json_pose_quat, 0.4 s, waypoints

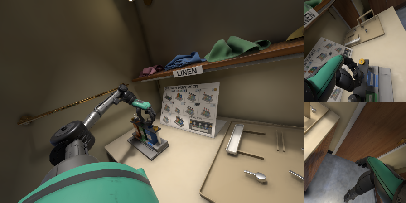R 448 -217 94, 0 0 -100, 100 1 0, 96, tips 15 -12 123, 21 106 124, 4 106 125, -13 107 122, -28 104 102. L 323 665 167, 0 0 -100, -77 64 0, 27, tips 18 -27 124, 24 -68 126, 7 -68 125, -10 -43 56, -22 -42 51. Base. Head 67 9. Camera 176 86 439, 32 91 -27, 88 -39 -27
{"right": {"position": [0.448, -0.217, 0.094], "rotation": [0.000, -0.704, -0.710, 0.000], "gripper": 0.096, "thumb": [0.015, -0.012, 0.123], "index": [0.021, 0.106, 0.124], "middle": [0.004, 0.106, 0.125], "ring": [-0.013, 0.107, 0.122], "little": [-0.028, 0.104, 0.102]}, "left": {"position": [0.323, 0.665, 0.167], "rotation": [0.003, -0.426, 0.905, 0.001], "gripper": 0.027, "thumb": [0.018, -0.027, 0.124], "index": [0.024, -0.068, 0.126], "middle": [0.007, -0.068, 0.125], "ring": [-0.010, -0.043, 0.056], "little": [-0.022, -0.042, 0.051]}, "base": [0.000, 0.000, 0.000], "head": [1.169, 0.166]}

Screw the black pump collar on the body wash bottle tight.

{"left": {"position": [0.324, 0.664, 0.169], "rotation": [0.002, -0.468, 0.884, -0.002], "gripper": 0.031, "thumb": [0.017, -0.024, 0.124], "index": [0.024, -0.069, 0.126], "middle": [0.007, -0.070, 0.125], "little": [-0.022, -0.041, 0.051]}, "head": [1.168, 0.166]}
